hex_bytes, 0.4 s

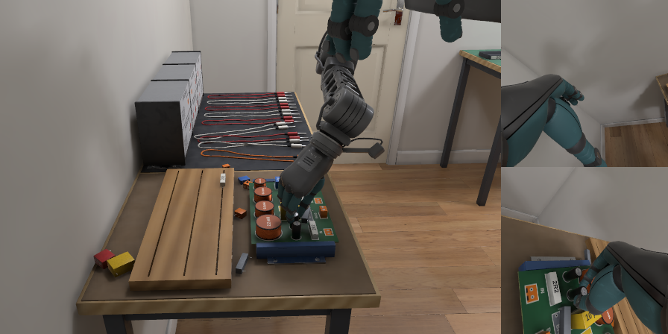R 84 455 683, -18 97 17, -70 -1 -71, 6, tips 16 32 124, 16 60 126, 7 45 63, -10 43 55. L 118 54 339, 0 100 0, 90 0 43, 96, tips 15 12 123, 21 -106 124, 4 -106 125, -13 -107 122. Base. Camera 514, 0 45 89, 100 1 0

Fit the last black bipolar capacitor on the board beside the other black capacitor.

800800800800800800D387F478280E7F28A08098007ED82E8007DF841800800800800800800000800800800800800800800800800800800800800800800
